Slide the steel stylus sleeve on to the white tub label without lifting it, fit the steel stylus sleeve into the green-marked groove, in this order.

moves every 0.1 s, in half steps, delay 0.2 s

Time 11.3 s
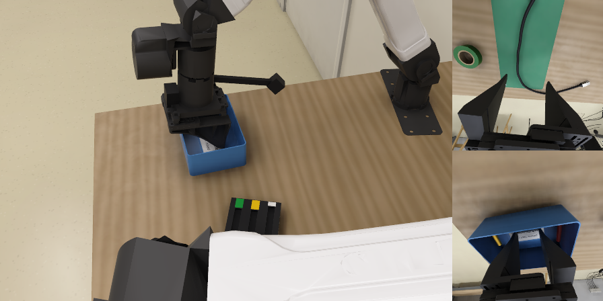C545 R491647404490599498525501403040 L500625281501600502501502400075

hold
hold
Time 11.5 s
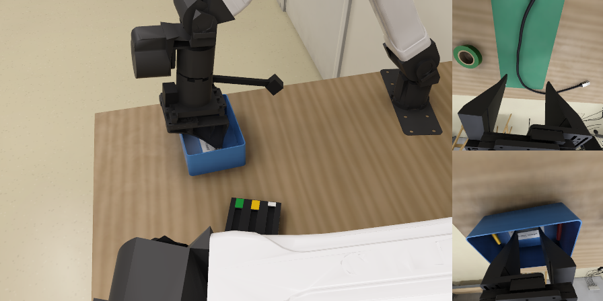C545 R490647404489599498525501403040 L500625281501600502501502400075

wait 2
R486494510503500503500
R488504511503498497500
R482506512
R478506511
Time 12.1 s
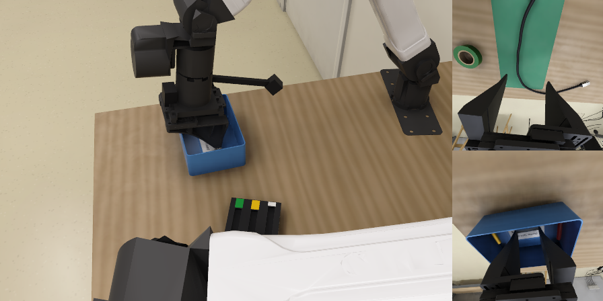C545 R490647404489599498525501403040 L500625281501600502501502400075

R478510511
R486512511505500495500
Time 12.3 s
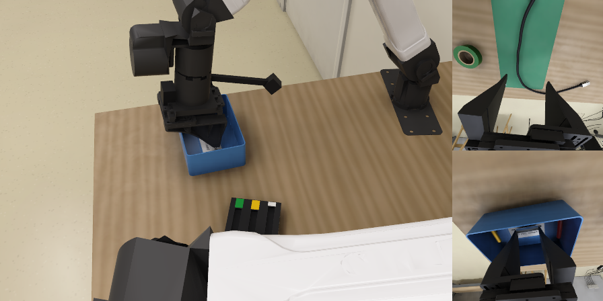C545 R489646404488599498525501403040 L500625281501600502501502400075

hold
hold
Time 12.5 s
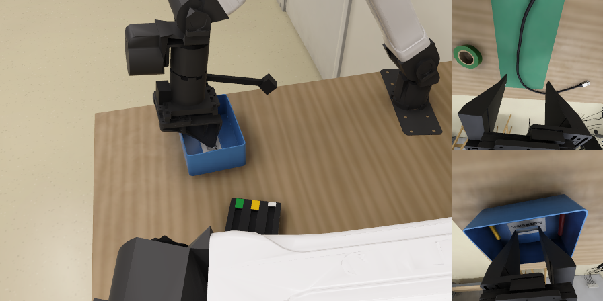C545 R487647404489599498525501403040 L500625281501600502501502400075

hold
hold
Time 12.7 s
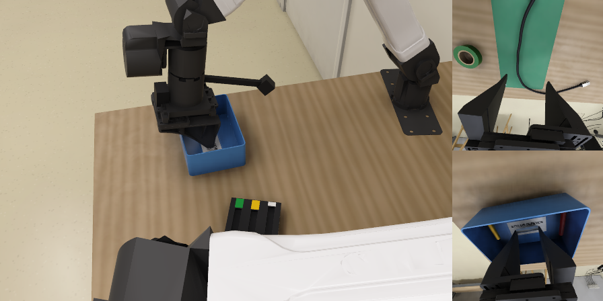C545 R487647404489599498525501403040 L500625281501600502501502400075

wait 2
R502506508501496494510
R505500503499490494500
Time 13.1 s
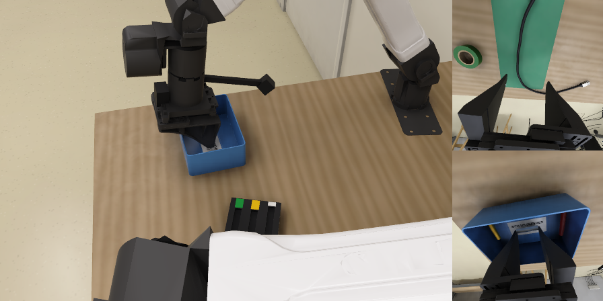C545 R487647404489599498525501403040 L500625281501600502501502400075

R496476501496474499500
R487454499492454508500
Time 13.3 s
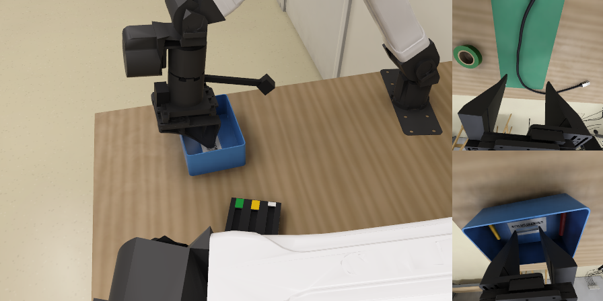C545 R488647404490599498526501403050 L500625281501600502501502400075

R485454489488428511500
R488460482487406513500
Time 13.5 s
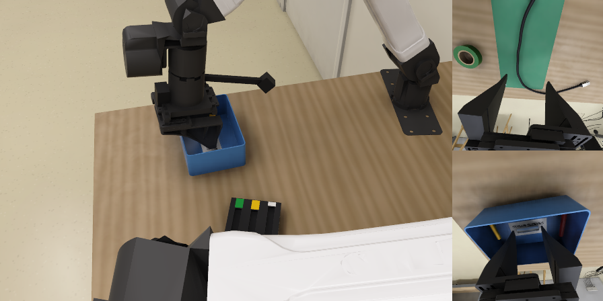C545 R488646404490600498531501405050 L500625281501600502501502400075

R497466480484388512500
R508470482483376508472
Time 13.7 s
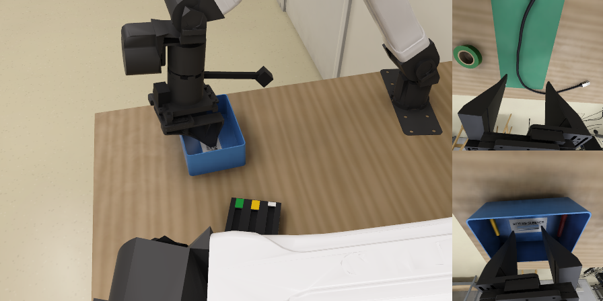C545 R487645404490599494545499411050 L500625281501600502501502400075

R516476482485368506500
R521484483485364506500
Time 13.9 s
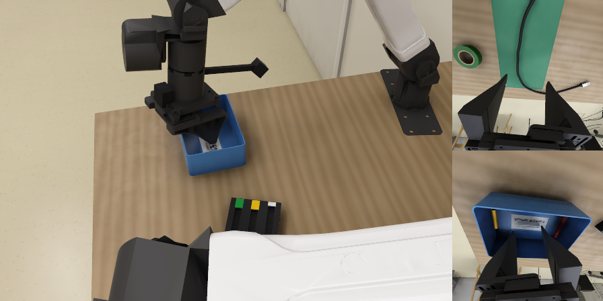C545 R486643403490599487570498428028 L500625281501600502501502400075

R523488486486362503500
R522488489484364504500
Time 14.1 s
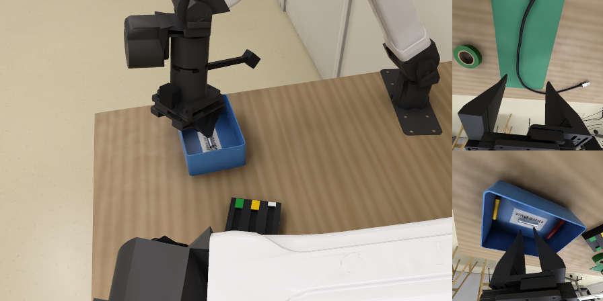C545 R487643402493598484583497444022 L500625281501600502501502400075

R517486494485374506500
R514488499485388506500
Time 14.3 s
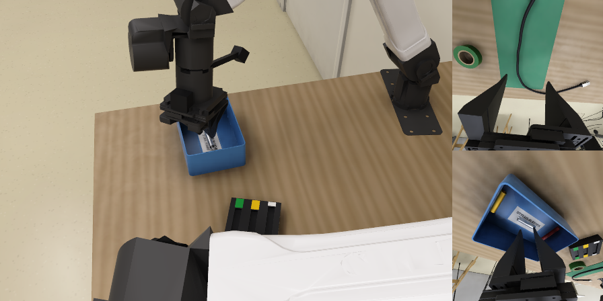C545 R488644402498598481595496470022 L500625281501600502501502400075

R517502502488410501500
R519518504490432494500
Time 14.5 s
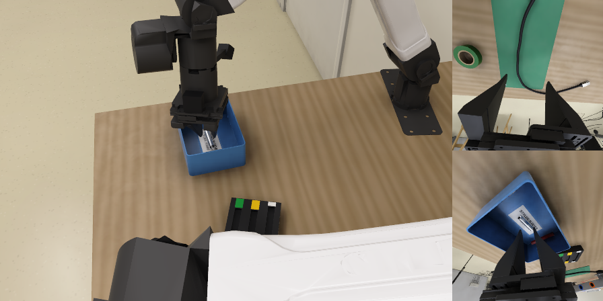C545 R488644402503598478600496495022 L500625281501600502501502400075

R517522504492454492500
hold
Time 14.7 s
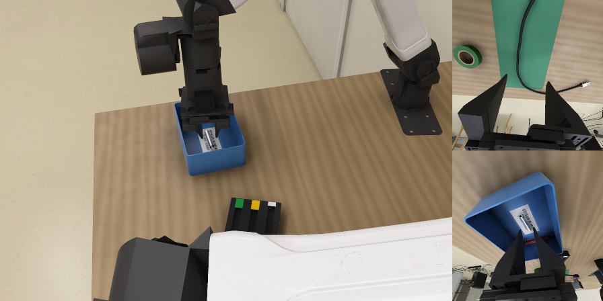C545 R489644402506597477599496513022 L500625281501600502501502400075

R515518505496482493500
R515518505
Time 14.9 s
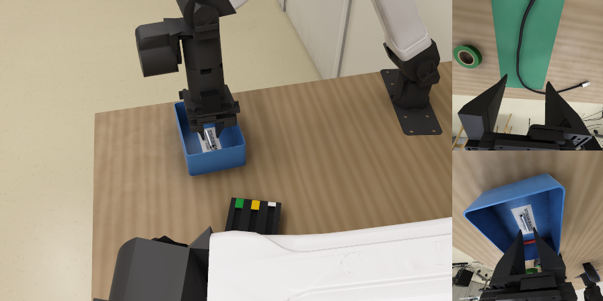C545 R489645402508597476598497521022 L500625281501600502501502400075

R515518505
hold
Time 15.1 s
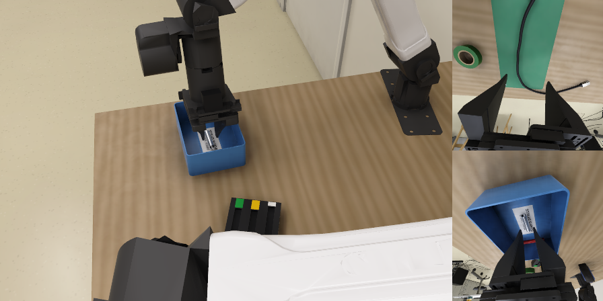C545 R489645402509597476597497524022 L500625281501600502501502400075

hold
hold
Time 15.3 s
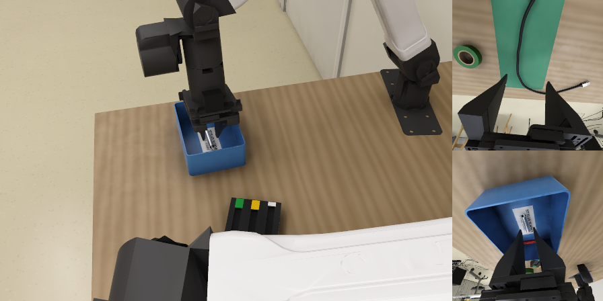C545 R489645402509597476597497525022 L500625281501600502501502400075

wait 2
R506520501497498495500
R498522499496498499500
R498526500494498499500
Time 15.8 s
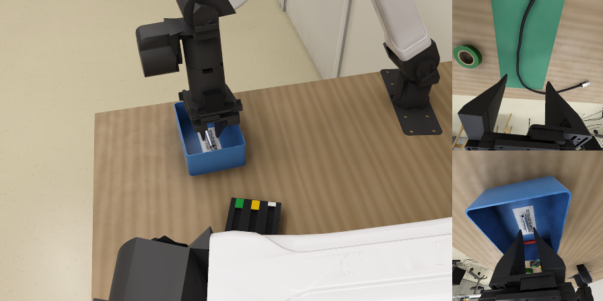C545 R489645402509597476597497525022 L500625281501600502501502400075

R499530502
R501532504
R503528503
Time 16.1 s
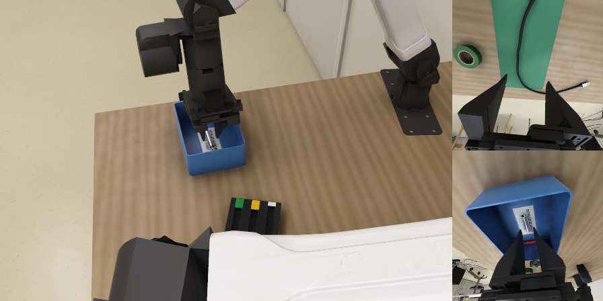C545 R489645402509597476597498525022 L500625281501600502501502400075

R502524501
hold
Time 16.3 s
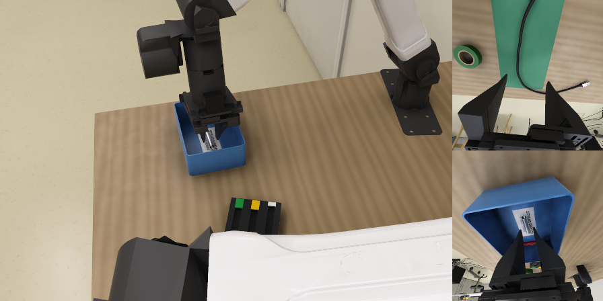C545 R489647402509596475597498525022 L500625281501600502501502400075

R502518500497500497500
hold
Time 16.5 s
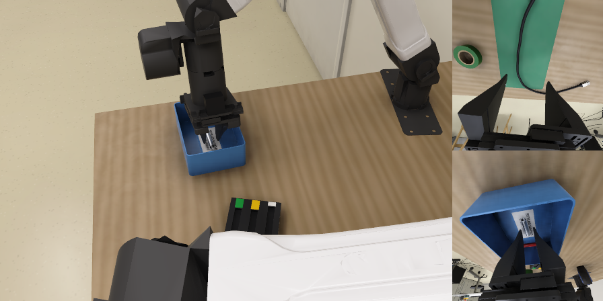C545 R489648402509596475597498525022 L500625281501600502501502400075

R502516500497500497486
hold
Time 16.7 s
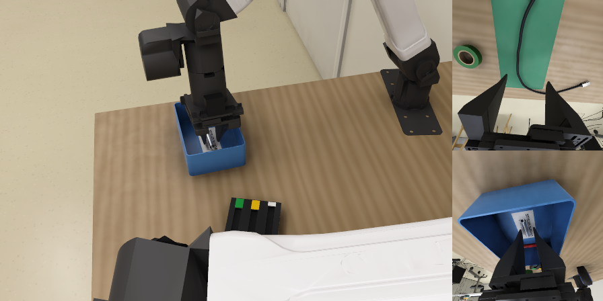C545 R489648402509596475597498525022 L500625281501600502501502400075

hold
hold
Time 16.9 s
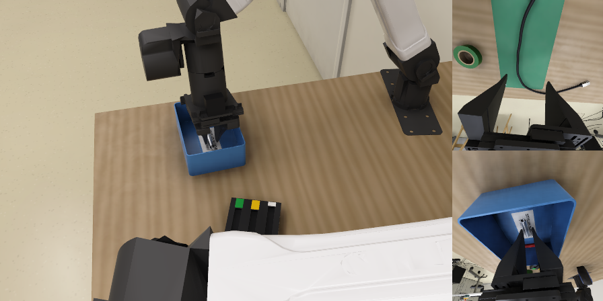C545 R489648402509596475597498525008 L500625281501600502501502400075

hold
R500516500497500497497
R500516500497500497507
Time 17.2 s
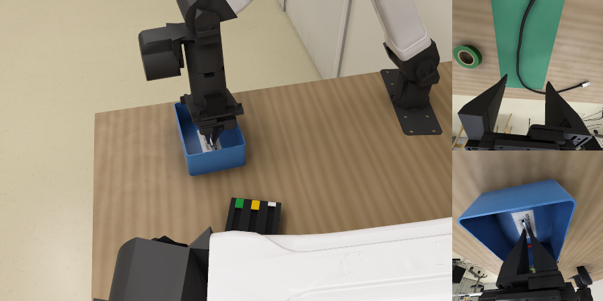C545 R489648402509596475597498525008 L500625281501600502501502400075

hold
hold
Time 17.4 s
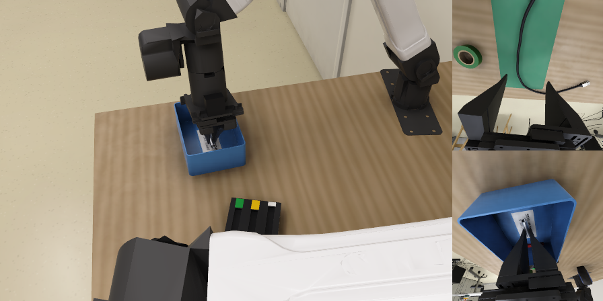C545 R489648402509596475597498525008 L500625281501600502501502400075

hold
hold
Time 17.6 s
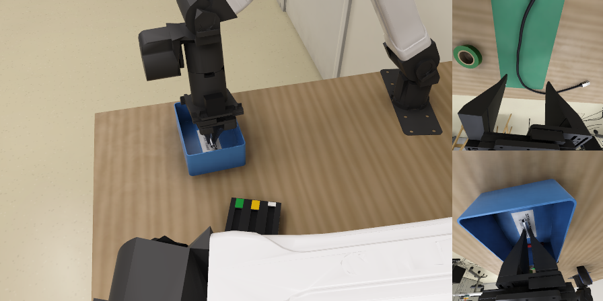C545 R489648402509596475597498525008 L500625281501600502501502400075

R518476506500504492500
R531438509502510489500
R527406500503520493500
R508380482503532503500
R491374445501542514500
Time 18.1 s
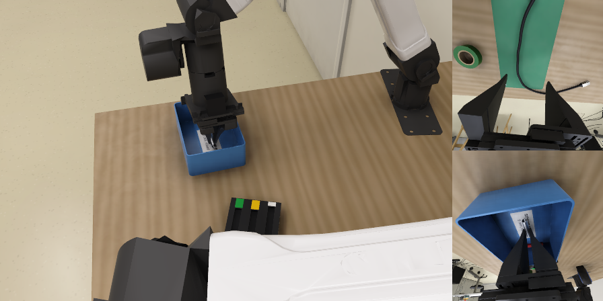C545 R491647403512596475597494525008 L500625281501600502501502400075

R484390407499550521500
R504436370501552512500
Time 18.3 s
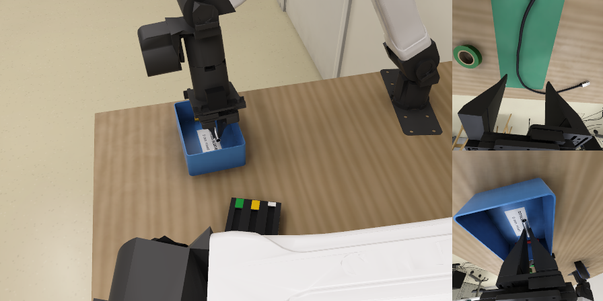C545 R491641402511596475598494519008 L500625281501600502501502400075

R526484348504552501500
R534510340504552499500
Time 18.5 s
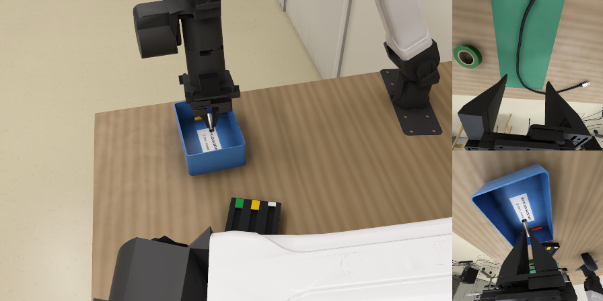C545 R490632393502597474600500508008 L500625281501600502501502400075

R530524339504550499500
R522536343500544502500
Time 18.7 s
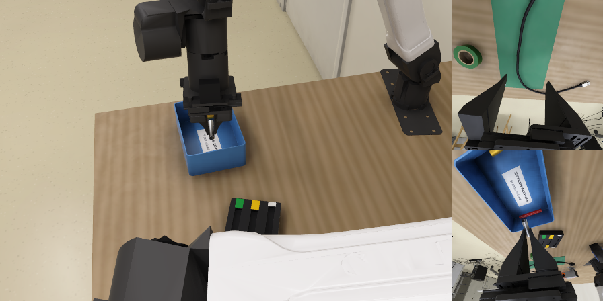C545 R492631385501597474600500502008 L500625281501600502501502400075

R517542354499534504500
R514548386499526504500
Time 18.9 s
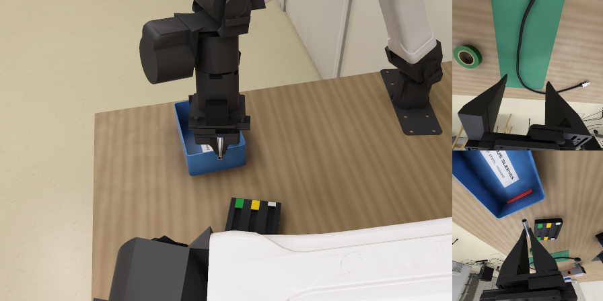C545 R496632373500597475600499494008 L500625281501600502501502400075

R512556421502518501500
R508558457504514499500
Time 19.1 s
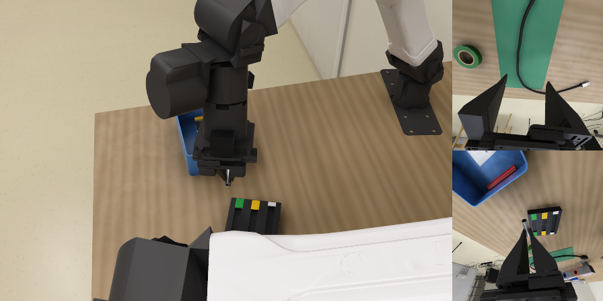C545 R498635363499597475599499489008 L500625281501600502501502400075

R506554480506510499500
R501544494506508499500
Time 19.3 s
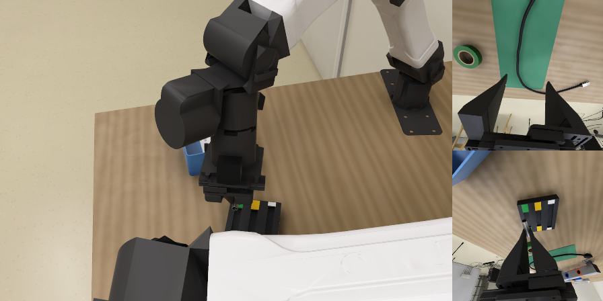C545 R500638357498597475599498486008 L500625281501600502501502400075

R500536502
hold
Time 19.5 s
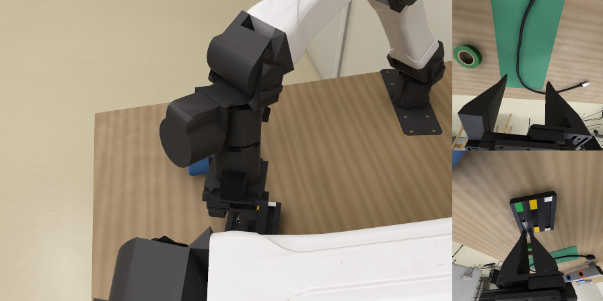C545 R501640356498597476599498484008 L500625281501600502501502400075

hold
hold
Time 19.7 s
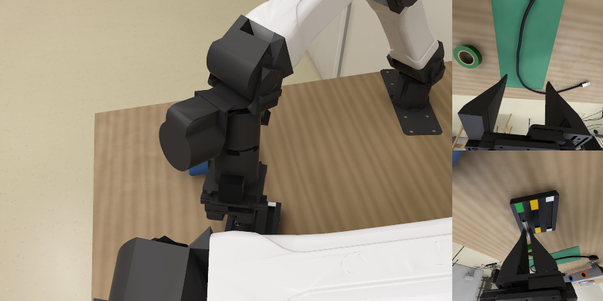C545 R500641356497597476599499484008 L500625281501600502501502400075

hold
hold
